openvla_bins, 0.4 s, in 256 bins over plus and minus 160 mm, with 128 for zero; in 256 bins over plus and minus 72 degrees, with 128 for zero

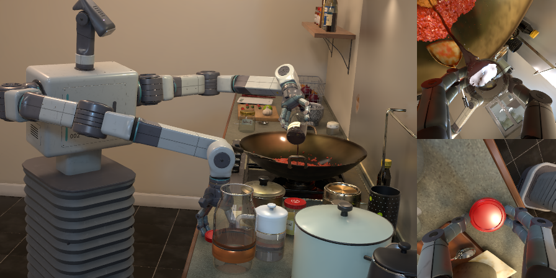R 24 275 1631, -5 96 26, -81 -19 55, 55, tips 0 -35 145, 12 38 146, -12 37 146. L 316 -57 1983, 8 77 -64, 72 -49 -49, 57, tips 0 37 145, 12 -36 146, -12 -37 147. Camera 701, 4 -96 -26

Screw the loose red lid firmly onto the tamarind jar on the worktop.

128 128 128 128 128 128 82 128 128 128 128 128 128 128 128 128 128 130 129 125 128 129 86 128 128 128 128 128 128 128 128 128
